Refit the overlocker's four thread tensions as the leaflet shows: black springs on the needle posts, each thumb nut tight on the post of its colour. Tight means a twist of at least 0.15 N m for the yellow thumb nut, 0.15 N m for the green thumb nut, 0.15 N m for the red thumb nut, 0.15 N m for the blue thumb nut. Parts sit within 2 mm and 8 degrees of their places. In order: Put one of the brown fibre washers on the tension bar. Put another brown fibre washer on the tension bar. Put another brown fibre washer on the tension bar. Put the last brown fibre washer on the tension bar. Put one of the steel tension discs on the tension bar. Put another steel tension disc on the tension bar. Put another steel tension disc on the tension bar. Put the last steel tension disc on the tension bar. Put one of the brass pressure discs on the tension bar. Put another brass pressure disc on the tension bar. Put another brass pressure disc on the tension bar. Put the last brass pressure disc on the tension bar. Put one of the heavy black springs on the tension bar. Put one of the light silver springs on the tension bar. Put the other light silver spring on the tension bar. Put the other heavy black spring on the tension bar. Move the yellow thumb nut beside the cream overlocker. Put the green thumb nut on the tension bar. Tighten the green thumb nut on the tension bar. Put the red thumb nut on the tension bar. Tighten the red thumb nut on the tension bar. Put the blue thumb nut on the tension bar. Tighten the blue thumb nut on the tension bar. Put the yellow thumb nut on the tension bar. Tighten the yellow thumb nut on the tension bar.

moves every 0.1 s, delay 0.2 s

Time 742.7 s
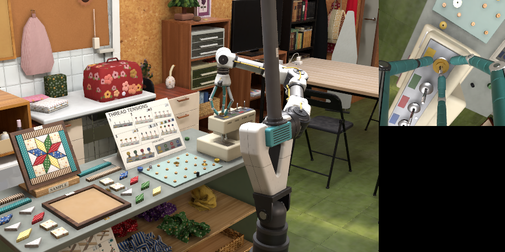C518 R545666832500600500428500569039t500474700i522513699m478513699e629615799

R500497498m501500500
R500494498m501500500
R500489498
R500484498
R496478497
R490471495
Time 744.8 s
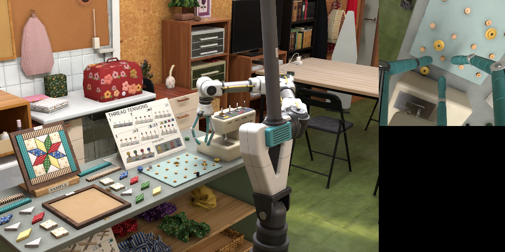C518 R523699804500600500433500574038t500475700i522513699m478513699e615622802

R501529493e500512501
R500520496e500510501
R500509498
hold
R500500499
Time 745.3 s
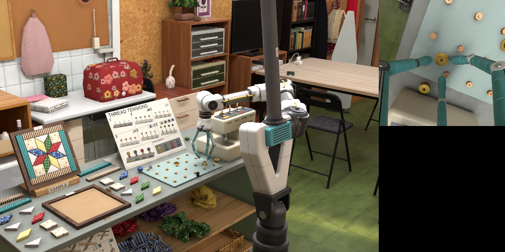C518 R524714801500600500434500575038t500475700i522513699m478513699e615628803

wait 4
R500499500
hold
hold
hold
R501507498
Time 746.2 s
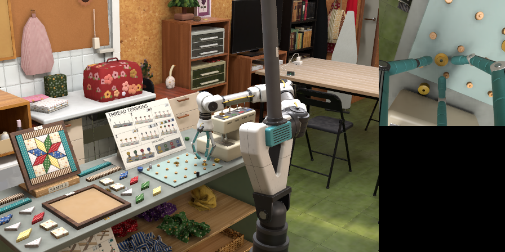C518 R524714801500600500433500575038t500475700i522513699m478513699e615628803

R501514498
R501520498
R500519499
R500516499
R500511499
R500506499
